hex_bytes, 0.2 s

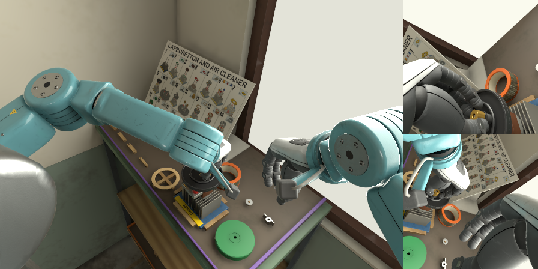R 147 355 282, 0 100 0, -16 0 99, 22, tips 15 28 125, 24 65 125, 7 66 126. L 33 454 407, -18 97 17, -51 5 -86, 14, tips 17 -33 124, 24 -62 125, 6 -61 125. Base. Camera 620, 2 64 77, 100 -4 0

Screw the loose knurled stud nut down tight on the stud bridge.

800800800800800800C358008008008008008008008008007FD8047FF87381B9D2FFF82F6BE7877E78A97D37FD8987BB800800800
